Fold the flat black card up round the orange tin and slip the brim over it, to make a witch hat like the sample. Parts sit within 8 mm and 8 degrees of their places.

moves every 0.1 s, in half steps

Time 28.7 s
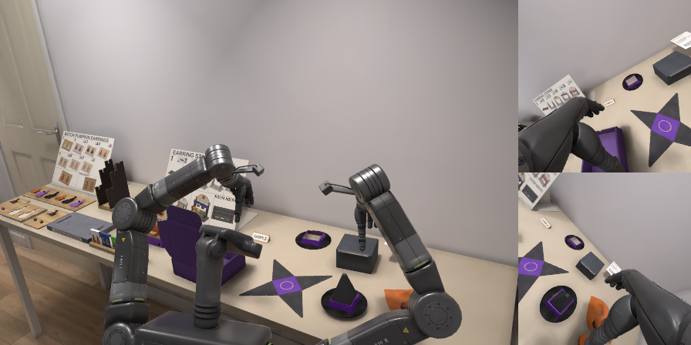C521 R557646494500600500530500595096t515488623i521606624m504606625r487607622l472604602e579658431 L476643537500600500470500405096t515512623i521394624m504394625r487393622l472396602e399633517

R497498497 L497498497
Lm500502500
Li498500500m500519499r500511501l500502501
R497496500 Li496500500m500544485r500542494l502524507
L497498500i495500500m501555462r502564467l506554496
Lm502542456r503552448l507561468
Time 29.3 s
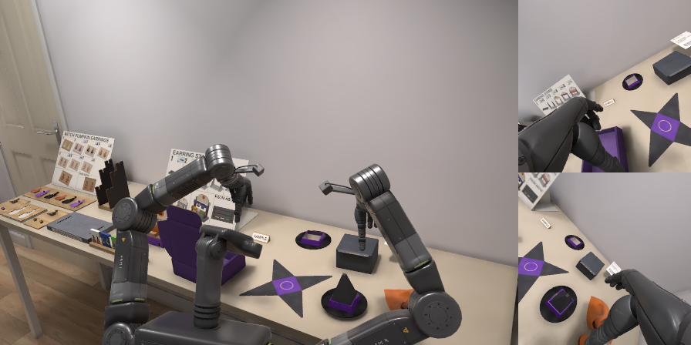C521 R557646494500600500530500595096t515488623i521606624m504606625r487607622l472604602e579658431 L476643537500600500470500405076t515512623i517395624m505447600r488449603l476437606e399633517

Li498500500m502518468r502524456l504538454
Ll502512463
Lm501501494r500500495l500500483
Lm500500496r500499495l501500494
R497494497 L497494497r500499496
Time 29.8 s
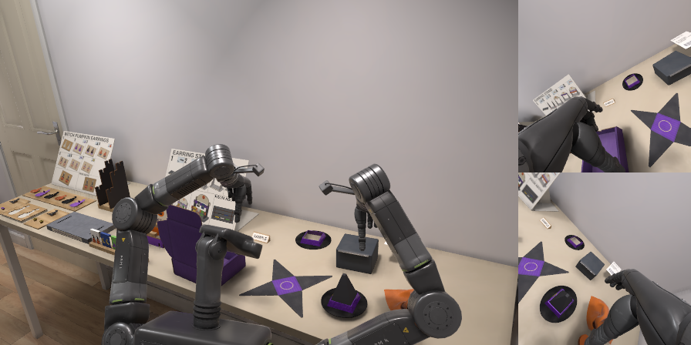C521 R557646494500600500530500595096t515488623i521606624m504606625r487607622l472604602e579658431 L476643537500600500470500405072t515512623i516395624m506456575r490460568l479461560e399633517

R497486494e499492499 L497486494e506498505
R495474493501500499500e498480496 L495474493501500499500e509492505
R494464492e498470493 L494464492e507480504
R494458495501500499500e500464494 L495458493e506472500
R496450496e497456494 L497452494e507462495
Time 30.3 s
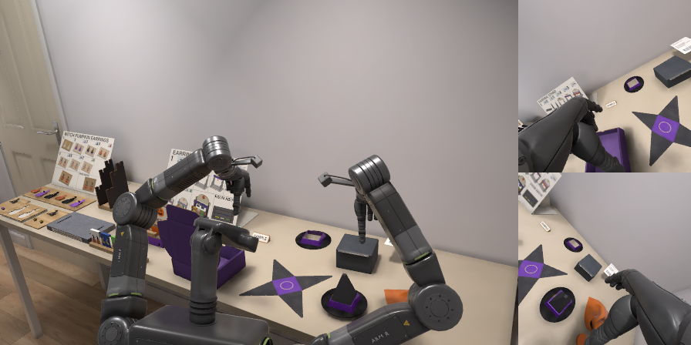C521 R556638492500600501530499595096t515488623i521606624m504606625r487607622l472604602e578652430 L476635536500600501470501405072t515512623i516395624m506456575r490460567l479461559e400629517

R497444497e496450496 L497446497503500500500e510460492
R497438497e493446499 L496438499e512458490
R497444497e494450495 L496444499e508458488
R497452500e495454490 L499450499e505458488
R497452500503500500500e495454490 L499452499e505458488
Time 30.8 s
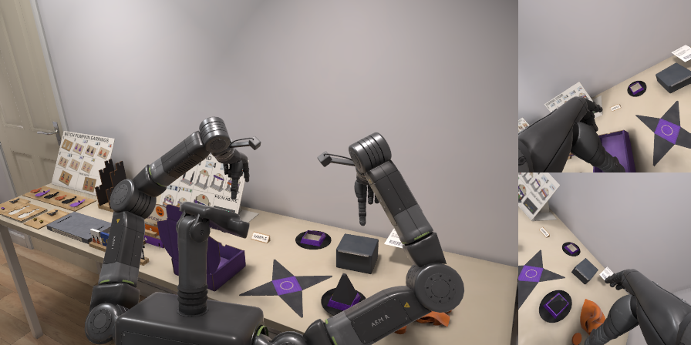C521 R556625492500600501530499595096t515488623i521606624m504606625r487607622l472604602e577639429 L476622536500600502470502405072t515512623i516395624m506456575r490460567l479461559e402619515

R497452500e497454489 L499454499e502458489
R497452497e495452487 L496454499e502458489
R499452499e492450490 L497452500e502458489
R497454500e494452492 L497454500e504458487
R497452500e493450493 L497452500e506458487
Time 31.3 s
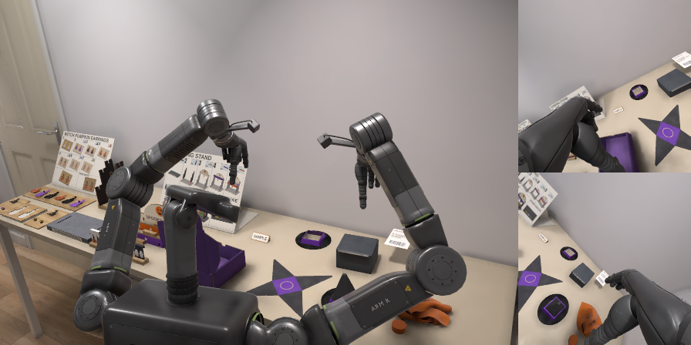C521 R556614492500600502530498595096t515488623i521606624m504606625r487607622l472604602e575627426 L476611536500600502470502405072t515512623i516395624m506456575r490460567l479461559e402608511

R499456499e494454492 L497458500e504462490
R499454499e493452493 L497454497e505460488
R497454500500500500500e494454495 L499456499500500500500e505460488
R497454500e493452493 L497454500e505460488
R497456500e494454495 L497458500e504462490
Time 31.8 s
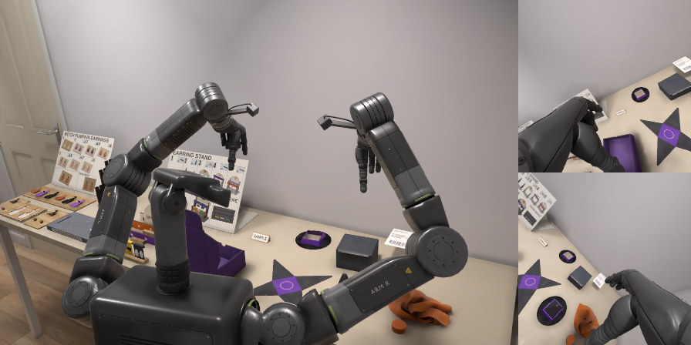C521 R556603492500600502530498595096t515488623i521606624m504606625r487607622l472604602e574616425 L476601536500600501470501405072t515512623i516395624m506456575r490460567l479461559e403599509

R497456500e494454495 L497458500e504462490
R497454500e493454496 L497454500e507460490
R497454500e494454495 L497454500e507462490
R497458500499500499500e496456496 L497458500e505462491
R497456500e496454496 L497458500e505462491
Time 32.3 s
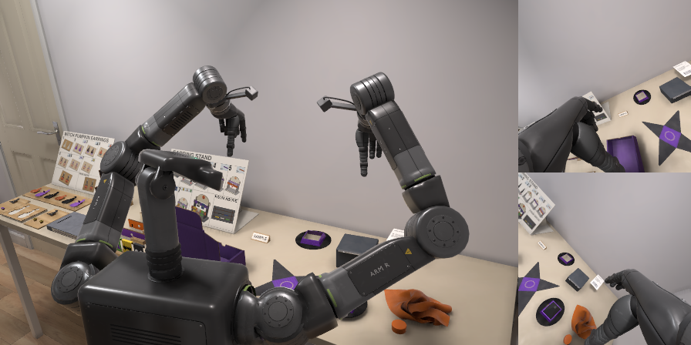C521 R556593493500600501530499595096t515488623i521606624m504606625r487607622l472604602e572605423 L476591536500600501470501405072t515512623i516395624m506456575r490460567l479461559e404589506

R497454500e494454497 L497454500499500499500e508460491
R497454500500500500500e494456497 L497454500e508462491
R497456500e496458499 L497456500e510462492
R497456500e497458497 L497460500e508464494
R497456500e496458499 L497458500500500500500e508464494
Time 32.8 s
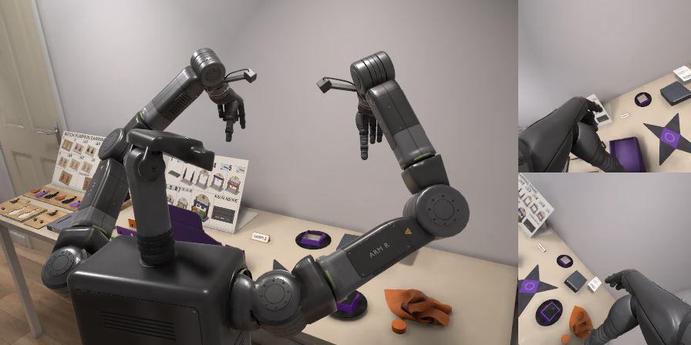C521 R557583493500600501530499595096t515488623i521606624m504606625r487607622l472604602e571594423 L476580537500600500470500405072t515512623i516395624m506456575r490460567l479461559e405580504

R497456500e497460500 L497458500e508464494
R497458500e497460500 L497458500e510466495
R497458500e497460500 L497460500e510468498
R497460500e499462499 L497462500e510470498
R497464500499500501500e500466500 L497464500e508472500
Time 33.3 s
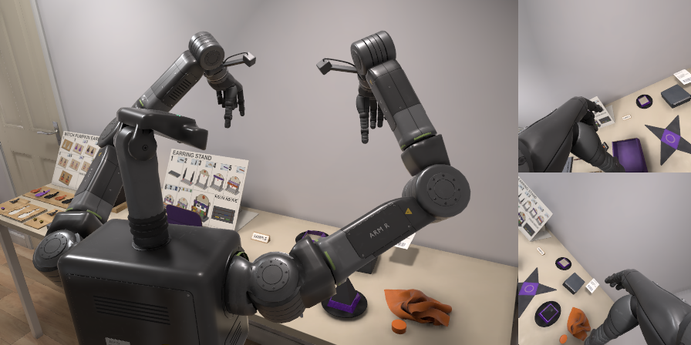C521 R557574493500600501530499595096t515488623i521606624m504606625r487607622l472604602e570584423 L476572537500600500470500405072t515512623i516395624m506456575r490460567l479461559e407572504

R497472500e501472499 L497474500500500500500e507478504
R496482499e503482500 L497482500e509490505
Re501494501 Le510500504
R497496497
hold
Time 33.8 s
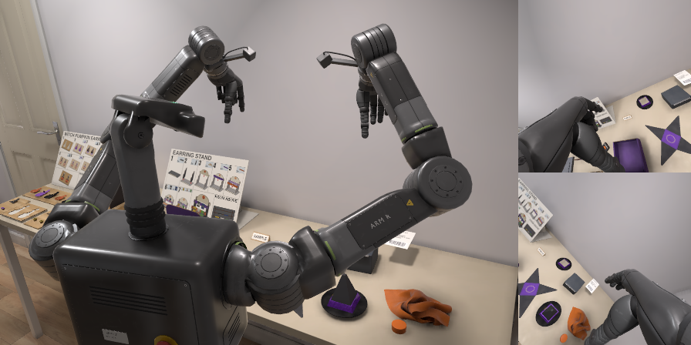C521 R557571494500600500530500595096t515488623i521606624m504606625r487607622l472604602e571581423 L476569538500600500470500405072t515512623i516395624m506456575r490460567l479461559e408571505

L496494496500500500500
hold
R496496499
hold
R497498500
R497500503504500501500
